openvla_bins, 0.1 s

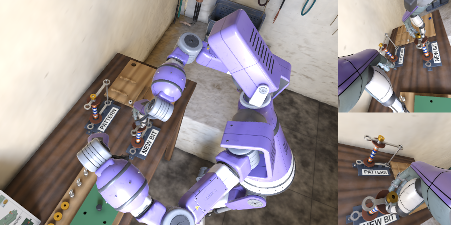R -117 34 1168, -13 61 78, -47 -73 49, 24, tips 15 25 125, 25 65 126, 6 64 126, -11 42 56. L -223 147 983, -13 61 78, 14 79 -59, 96, tips 15 12 123, 21 -106 124, 4 -106 125, -13 -107 122. Base. Camera 1156, 13 -61 -78

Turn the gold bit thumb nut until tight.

128 128 128 133 104 98 88 128 129 128 128 128 128 128 128 128 128 128 130 128 128 128 128 128 128 255 128 128 128 128 128 128 128 128 128 128 128 128 128 128 128
